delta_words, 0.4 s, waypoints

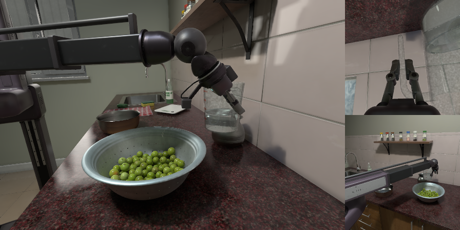R 163 107 423, 63 77 8, -6 -5 100, 9. Camera 293, -1 27 96, 100 4 0

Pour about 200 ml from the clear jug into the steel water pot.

R right 35 near 16 tipaway 1 cw 5 close 9
